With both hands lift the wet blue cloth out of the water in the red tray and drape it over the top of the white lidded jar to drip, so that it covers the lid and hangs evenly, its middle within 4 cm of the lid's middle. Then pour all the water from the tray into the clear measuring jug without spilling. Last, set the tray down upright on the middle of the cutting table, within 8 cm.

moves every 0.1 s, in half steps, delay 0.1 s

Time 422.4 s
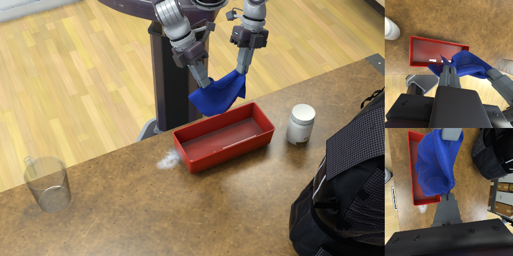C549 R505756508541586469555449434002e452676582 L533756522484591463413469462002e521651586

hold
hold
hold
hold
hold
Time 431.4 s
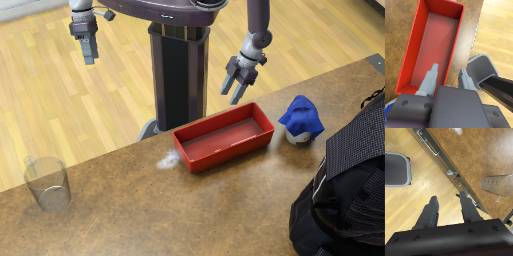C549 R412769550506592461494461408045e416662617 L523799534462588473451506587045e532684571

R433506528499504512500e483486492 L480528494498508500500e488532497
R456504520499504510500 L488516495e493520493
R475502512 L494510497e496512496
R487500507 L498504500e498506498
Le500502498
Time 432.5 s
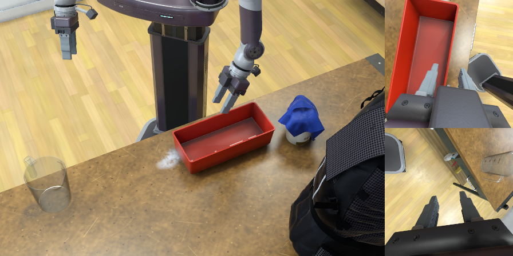C549 R399771555498591459494459409045e414661617 L519805532461588474455506589045e531689569

hold
hold
L494514497500500500496
L489528493500500500489e493532493
L483540490
L479544488500500500490
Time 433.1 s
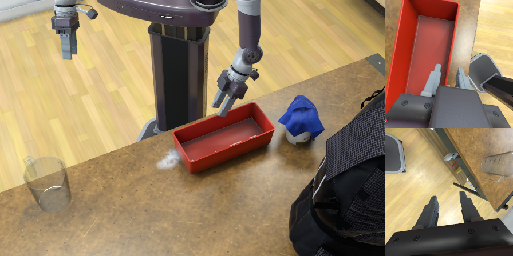C549 R399771555498591459494459409045e414661617 L518810531460588474456506589034e530692568

L479544488
L481542490498500500493
L487534493
L490524495
L494512499
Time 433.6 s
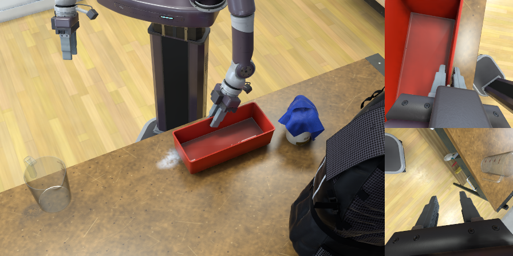C549 R399771555498591459494459409045e414661617 L513821528460588474456506590017e528703564

hold
L500498502500500500500
hold
hold
L500498500500500500483
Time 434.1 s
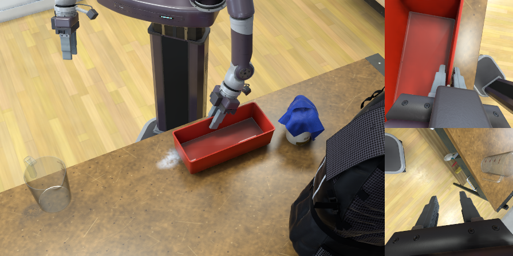C549 R399771555498591459494459409045e414661617 L512823528460588474456506589017e527705564

L500496500
L498492502
L500488502
L500480502
L500470502
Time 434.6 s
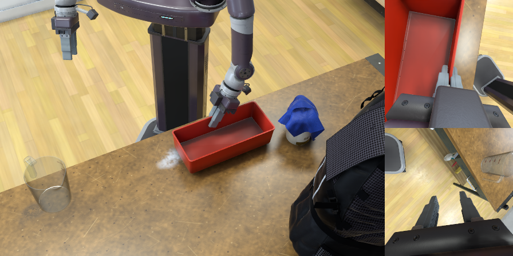C549 R399771555498591459494459409045e414661617 L512821528460588475455505589007e527703564

L500448502
L500428502e495438516
Re500500502 L492412497e488426517
L483400492
L469396483498504500500
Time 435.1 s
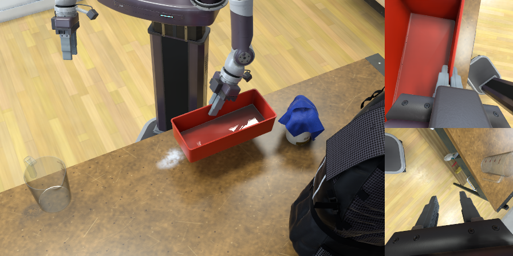C549 R399771555498591459494459409045e414661617 L511801527461588475455505589007e524686568

L454394474
L437394462496506500500
L424396451496508498500
L411406440496510496500
L402420433494510495500
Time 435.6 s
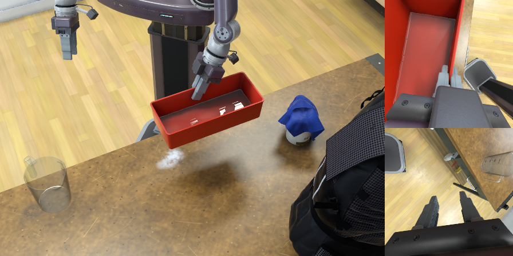C549 R399771555498591459494459409045e414661617 L496777517462589476459507591007e515670572

L398440430492510495500
L396458428491510493500
L396476428489508489500
L396488428487508489500
L396494428487510487500
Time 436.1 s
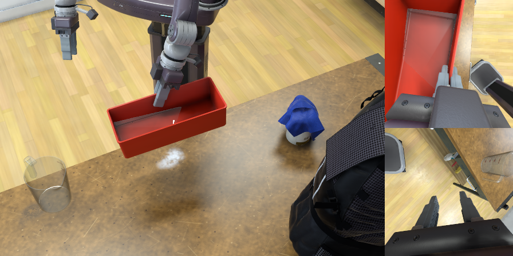C549 R399771555498591459494459409045e414661617 L466767496470592475469515594007e498667562

L396494426485510485500
L396498426483508484500
L398502428483508484500
L408504435483510484500
L419504442483508486500
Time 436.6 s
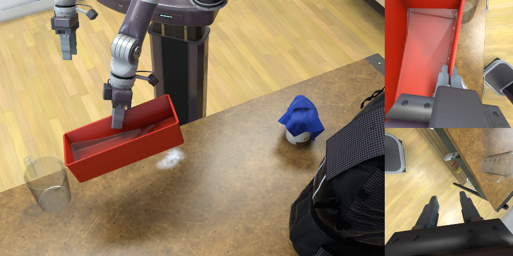C549 R399771555498591459494459409045e414661618 L440769476485594468481529594007e479683550

L434504454483506488500
L449504465487506491500
L466502477490506495500
L481500484492504497500
L493496493
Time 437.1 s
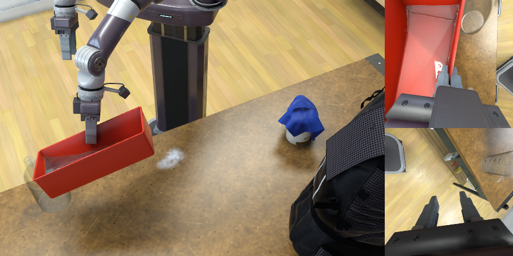C549 R398771555498591459494459409045e414661618 L427772467493592461488538592007e469697546

L498496500496500502500
hold
L502494502
L502494502496500502500
hold
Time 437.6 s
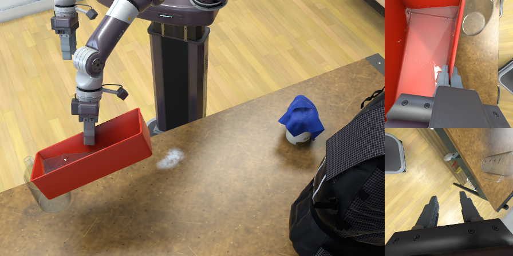C549 R399771555498591459494459409045e414661618 L427772467492591460488539591007e469697546

hold
hold
hold
hold
hold
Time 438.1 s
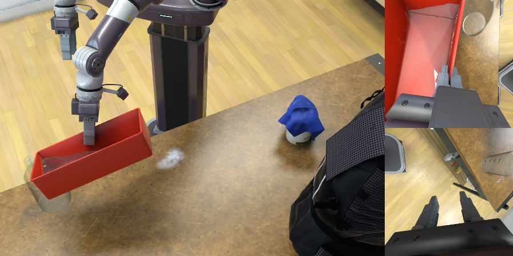C549 R399771555498591459494459409045e414661618 L427772467492591459488539591007e469697546

hold
hold
hold
hold
hold
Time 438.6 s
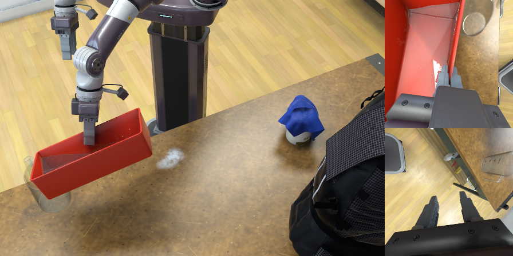C549 R399771555498591459494459409045e414661618 L427772467492591459488539591007e469697546

hold
hold
hold
hold
hold
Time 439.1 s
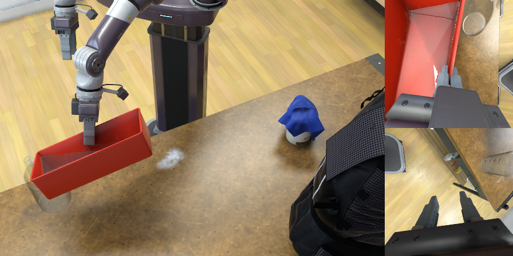C549 R399771555498591459494459409045e414661618 L427772467492591459488539591007e469697546

hold
hold
hold
hold
hold
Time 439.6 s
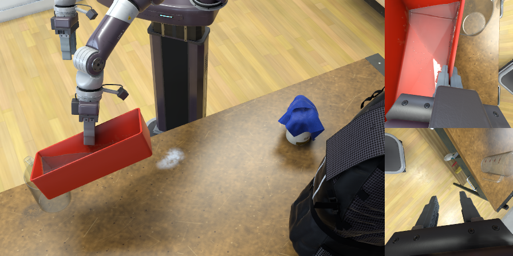C549 R399771555498591459494459409045e414661618 L427772467492591459488539591007e469697546

hold
hold
hold
hold
hold
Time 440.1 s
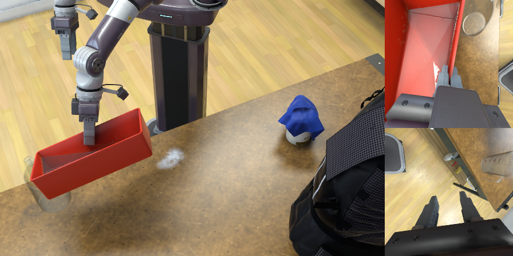C549 R399771555498591459494459409045e414661618 L427772467492591459488539591007e469697546

hold
hold
hold
hold
hold
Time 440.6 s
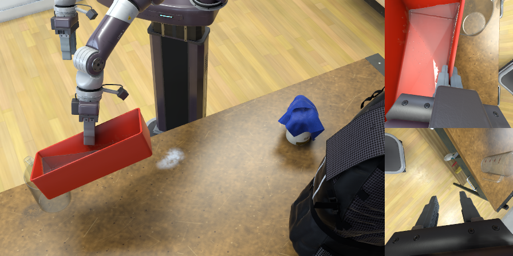C549 R399771555498591459494459409045e414661618 L427772467492591459488539591007e469697546

hold
hold
hold
hold
hold
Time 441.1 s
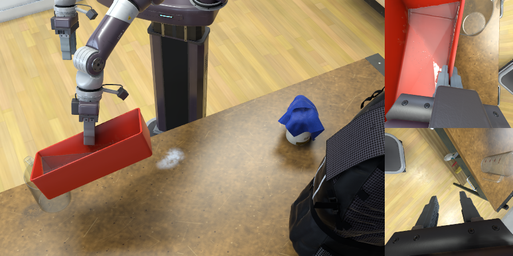C549 R399771555498591459494459409045e414661618 L427772467492591459488539591007e469697546

hold
hold
hold
hold
hold
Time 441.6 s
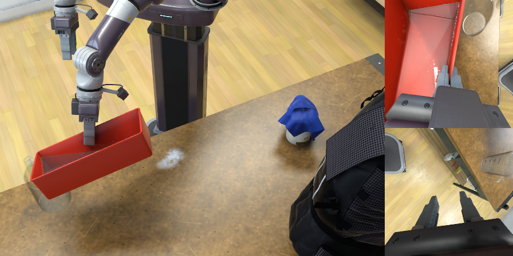C549 R399771555498591459494459409045e414661618 L427772467492591459488539591007e469697546

hold
hold
hold
hold
hold
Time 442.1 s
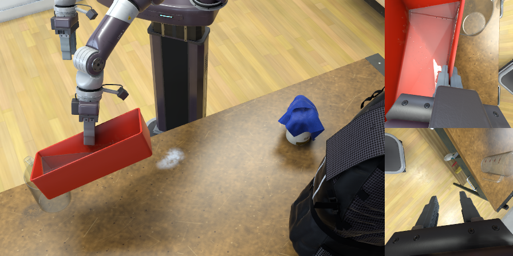C549 R399771555498591459494459409045e414661618 L427772467492591459488539591007e469697546

hold
hold
hold
hold
hold
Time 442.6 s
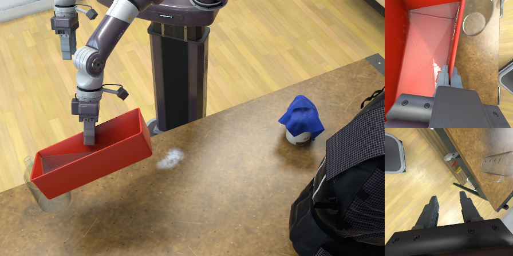C549 R399771555498591459494459409045e414661618 L427772467492591459488539591007e469697546

hold
hold
hold
hold
hold
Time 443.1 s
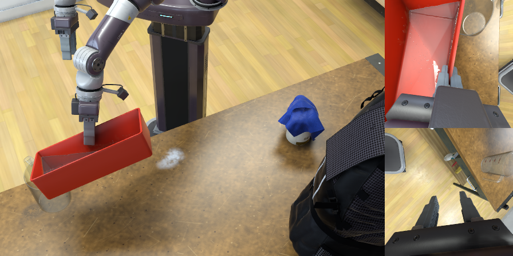C549 R399771555498591459494459409045e414661618 L427772467492591459488539591007e469697546

hold
hold
hold
hold
hold
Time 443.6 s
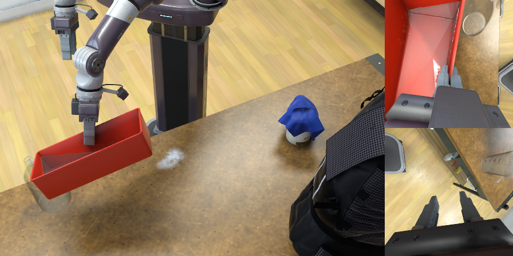C549 R399771555498591459494459409045e414661618 L427772467492591459488539591007e469697546

hold
hold
hold
hold
hold
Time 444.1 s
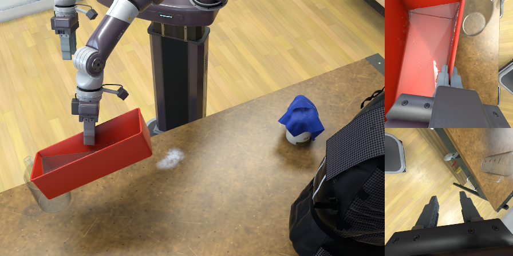C549 R399771555498591459494459409045e414661618 L427772467492591459488539591007e469697546

hold
hold
hold
hold
hold
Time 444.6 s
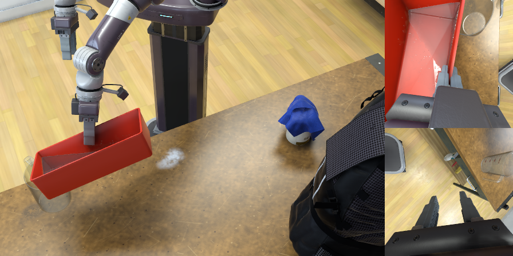C549 R399771555498591459494459409045e414661618 L427772467492591459488539591007e469697546

hold
hold
hold
hold
hold
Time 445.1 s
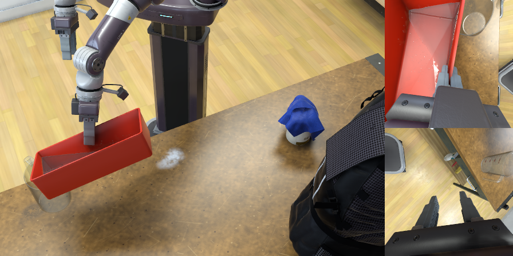C549 R399771555498591459494459409045e414661618 L427772467492591459488539591007e469697546

hold
hold
hold
hold
L504494498494502497500
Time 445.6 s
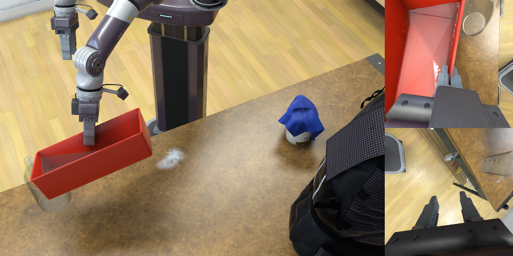C549 R399771555498591459494459409045e414661618 L427772467492591459488539591007e469697546

L507492493492504495500
L509492491491508491500
L511492489489512489500
L507492489487514489500
L507492489487512489500
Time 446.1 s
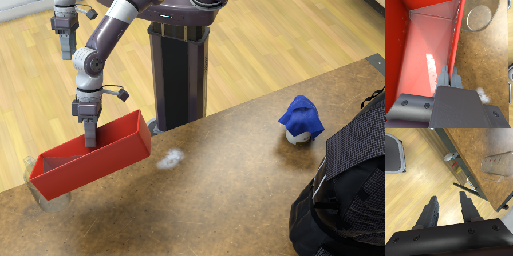C549 R399771555498591459494459409045e414661618 L429771464497588453500547588007e468697546

L503492492489510491500
L501490494490508495500
L501490494492506495500
L500490496492506495500
L498490496492506497500
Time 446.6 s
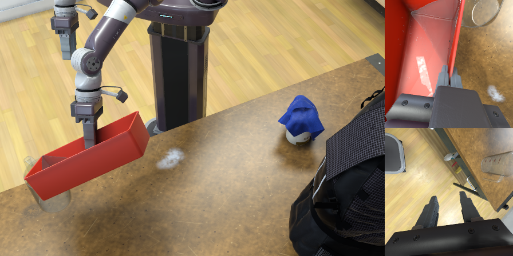C549 R399771555498591459494459409045e414661618 L429770462500586448509551585007e468698547

L498488496492506497500
R502498502 L500488498494506497500
L500488498494506497500
L500488496492504497500
L498490496492504497500
